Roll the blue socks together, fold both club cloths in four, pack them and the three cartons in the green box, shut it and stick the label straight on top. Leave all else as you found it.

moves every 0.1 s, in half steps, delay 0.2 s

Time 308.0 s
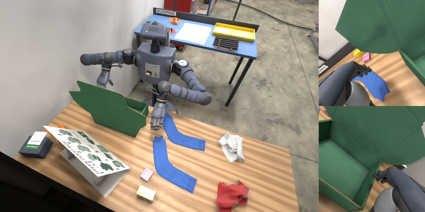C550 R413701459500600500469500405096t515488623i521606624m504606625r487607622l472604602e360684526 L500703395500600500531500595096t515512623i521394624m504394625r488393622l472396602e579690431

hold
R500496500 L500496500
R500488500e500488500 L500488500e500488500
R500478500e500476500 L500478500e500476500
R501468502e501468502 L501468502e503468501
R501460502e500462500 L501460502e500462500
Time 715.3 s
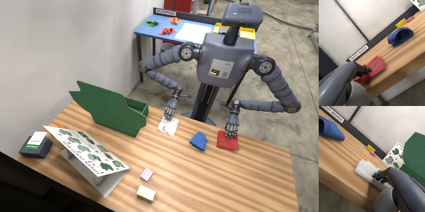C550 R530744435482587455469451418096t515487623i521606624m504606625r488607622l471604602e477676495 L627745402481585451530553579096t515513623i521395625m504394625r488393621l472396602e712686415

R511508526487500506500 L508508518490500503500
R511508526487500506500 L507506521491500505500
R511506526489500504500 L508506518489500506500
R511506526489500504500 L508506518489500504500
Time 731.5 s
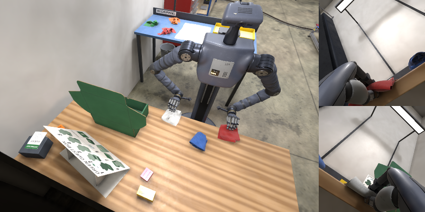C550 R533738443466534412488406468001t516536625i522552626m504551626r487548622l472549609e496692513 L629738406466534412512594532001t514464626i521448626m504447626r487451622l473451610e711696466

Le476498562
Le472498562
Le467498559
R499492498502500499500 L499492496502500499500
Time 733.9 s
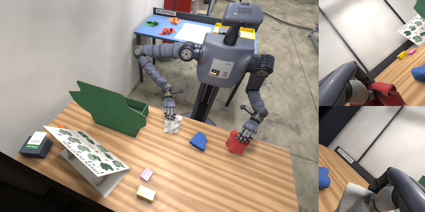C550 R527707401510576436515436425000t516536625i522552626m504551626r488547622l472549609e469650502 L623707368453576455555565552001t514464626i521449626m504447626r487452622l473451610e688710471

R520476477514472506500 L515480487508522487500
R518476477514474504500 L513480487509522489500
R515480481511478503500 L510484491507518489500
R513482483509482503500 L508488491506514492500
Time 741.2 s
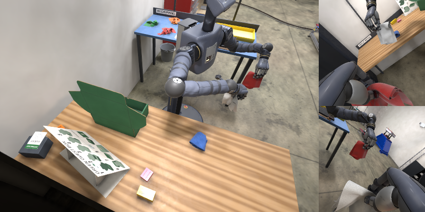C550 R621681435522597513584474548000t517536625i522552626m504551626r488547622l472549609e513627397 L682690497491596475534526590001t513464626i521449626m504447626r487452622l473451610e667685597

B438500500
B443500500
B448500500
B455500500
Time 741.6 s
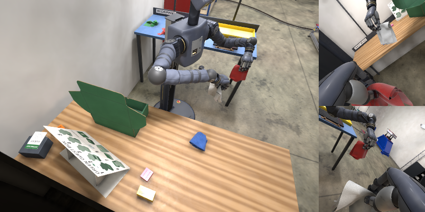C550 R601681455522597512584474548000t517536625i522552626m504551626r488547622l472549609e494627416 L662690518491596475534527590001t513464626i521449626m504447626r487452622l473451610e647685617

B462500500
B470500501
B479500501
B489500500
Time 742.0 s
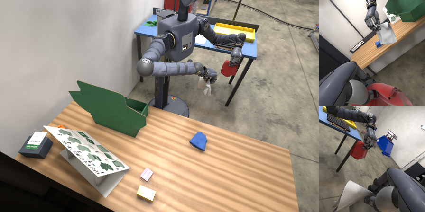C550 R588680469523597512584474548000t517536625i522552626m504551626r488547622l472549609e482627429 L648690531491596475534527590001t513464626i521449626m504447626r487452622l473451610e635685629

B496500498
B500500494
B501500486
B500500476
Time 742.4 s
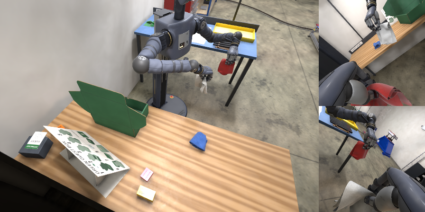C550 R585681472522597512584474547000t517536625i522552626m504551626r488547622l472549609e479627431 L645690534491596475534527590001t513464626i521449626m504447626r487452622l473451610e633685631

R496498499 B500500467
L496498499 B500500460
R497500499 B500500453
L501500497 B500500446
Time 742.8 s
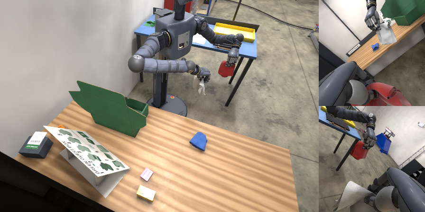C550 R577680467523597511588474541000t517536625i522552626m504551626r488547622l472549609e467627436 L643690525489596476541527587001t513464626i521449626m504447626r487452622l473451610e639685621

B500500439
R498500501 B500500434
B500500430
L497500499 B500500426
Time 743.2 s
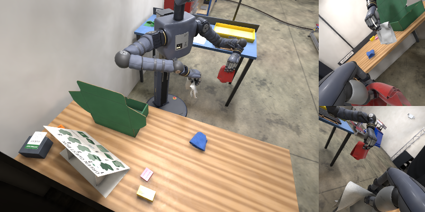C550 R560681460525597506593474525000t517536625i522552626m504551626r488547622l472549609e445627450 L635690505485596478556527579001t514464626i521449626m504447626r487452622l473451610e648685599

B500500422
B500500420
R498500501 L498498501499502498500 B500500420
B500500420
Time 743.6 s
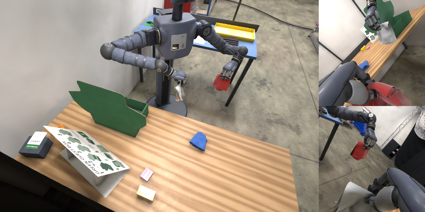C550 R535681456526597501597474502000t516536625i522552626m504551626r488547622l472549609e420627473 L618691482480596482572526564001t514464626i521449626m504447626r487452622l473451610e654685570

L501500502500500500500 B500500420
B500500422
B500500425
B500500428
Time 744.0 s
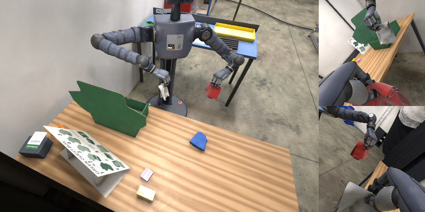C550 R509681458525597494594474479000t516536625i522552626m504551626r488547622l472549609e402627502 L596690463477597488586526544001t514464626i521449626m504447626r487452622l473451610e652685539

B500500433
B500500438
B500500444
B500500451
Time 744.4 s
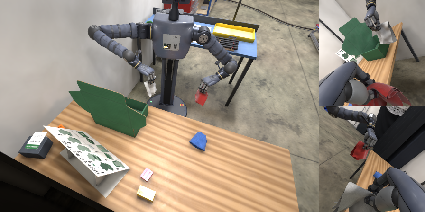C550 R487681465523597489587474459000t516536625i522552626m504551626r488547622l472549609e392627530 L573690451475597493593526524001t514464626i521449626m504447626r487452622l473451610e645685514

R502500499 B500500459
B500500466
B500500474
R502498499 L503500501 B500500483
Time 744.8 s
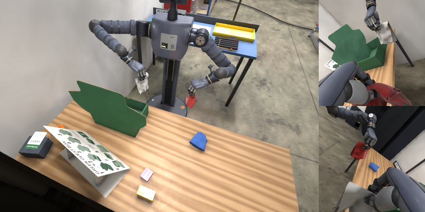C550 R475681471522597486581474448000t516536625i522552626m504551626r488547622l472549609e390627545 L558690446474597496596526512001t514464626i521449626m504447626r487452622l473451610e639685502

L504500501 B500500492
B504500498
R502500499 B514500500
B527500501
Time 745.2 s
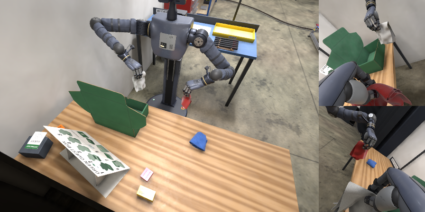C550 R470681474521597485578474443000t516536625i522552626m504551626r488547622l472549609e389627552 L552690444474597498596526506001t514464626i521449626m504447626r487452622l473451610e635685495

B540500501
B550500500
B557500500
B560500500
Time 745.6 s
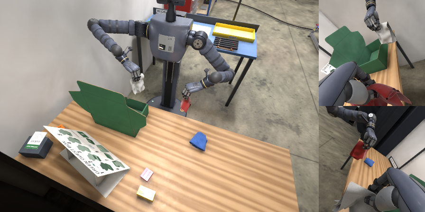C550 R465680461521597484578474443000t516536625i522552626m504551626r488547622l472549609e383627537 L547690432474596497596526506001t514464626i521449626m504447626r487452622l473451610e629685480

B559500500
B556500500
B550500500
B540500500
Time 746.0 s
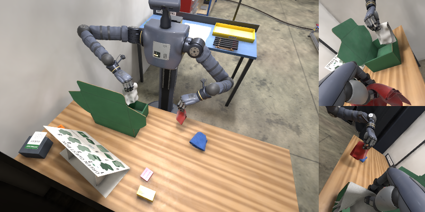C550 R457681439521597485578474443000t516536625i522552626m504551626r488547622l472549609e376627518 L539691410474597498596526506001t514464626i521449626m504447626r487452622l473451610e622685462

B528500500
L502496508 B514500500
hold
hold
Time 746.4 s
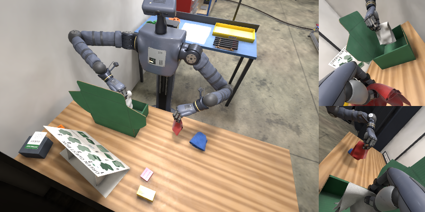C550 R450681421521597485578475443000t516536625i522552626m504551626r488547622l472549609e369627500 L532691391474597498596526506001t514464626i521449626m504447626r487452622l473451610e615685444

hold
hold
hold
hold
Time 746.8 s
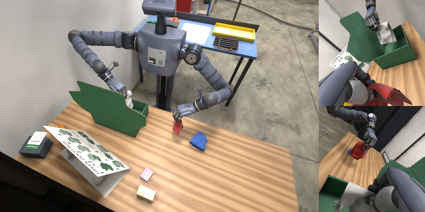C550 R450680422521597485578474443000t516536625i522552626m504551626r488547622l472549609e370627501 L532690393474596498596526506001t514464626i521449626m504447626r487452622l473451610e616685444

hold
hold
hold
hold
